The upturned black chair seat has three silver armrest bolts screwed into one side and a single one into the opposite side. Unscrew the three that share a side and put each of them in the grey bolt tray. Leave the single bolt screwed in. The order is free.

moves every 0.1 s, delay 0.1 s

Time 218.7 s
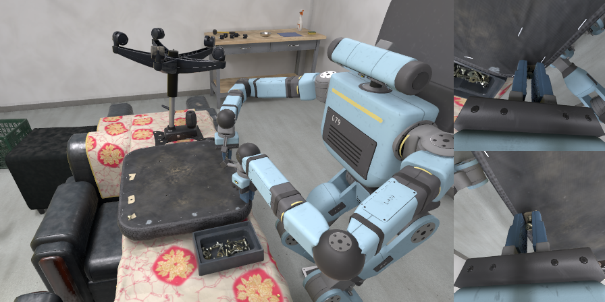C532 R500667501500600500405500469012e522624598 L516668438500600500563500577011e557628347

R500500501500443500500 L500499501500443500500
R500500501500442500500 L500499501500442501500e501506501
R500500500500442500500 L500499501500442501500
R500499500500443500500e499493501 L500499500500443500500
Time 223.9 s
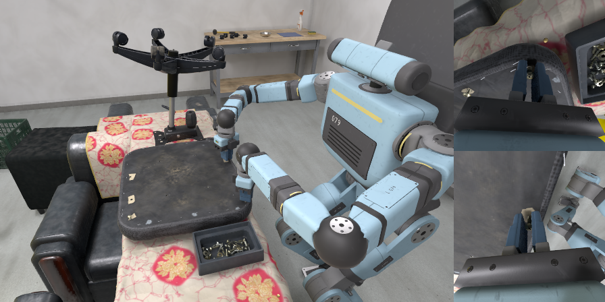C532 R500667501500600500564500577011e524633597 L516668438500600500487500401011e555616347

R500500500500442500500e498489502 L501500500500442500500
R500500500500442500500 L501500501500442500500
R500500500500442500500 L501500501500443500500
R500500500500443500500 L500500501500443500500
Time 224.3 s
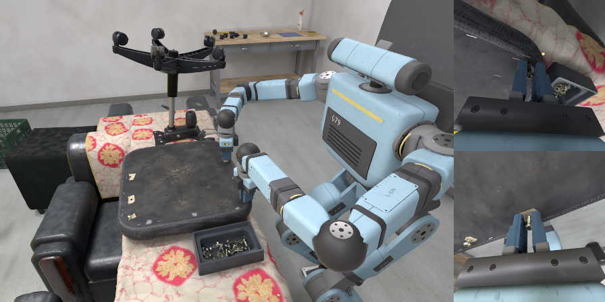C532 R500667501500600500480500598011e523629598 L516668438500600500569500428011e556619347

R500500500500443500500 L500500501500442500500
R500500500500442500500 L500500501500442500500
R500500501500442500500 L500500501500443501500
R500500501500442500500 L500500501500442501500
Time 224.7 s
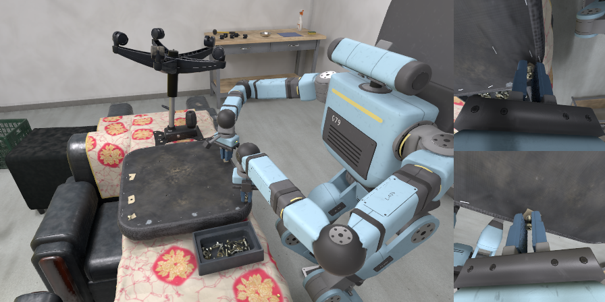C532 R500667501500600500411500545011e523627598 L516668438500600499600500509011e556623347

R500500501500442500500e499491502 L500500501501442500500
R500500501500442500500 L500499501501442500500
R500500500500443500500 L500499501500443500500
R500500501500443500500 L499500501500442500500
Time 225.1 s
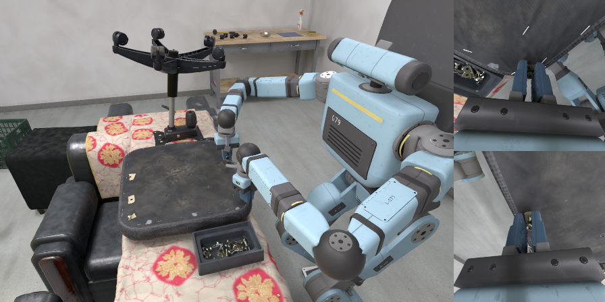C532 R500667501500600500409500459011e522624598 L516668438500600500555500584011e557627347

R500500501500442500500 L499499501500442500500
R500499500500442500500 L499499501500443500500
R500499500500443500500 L499499501500443501500
R500499500500443500500e499493501 L499499500500442501500
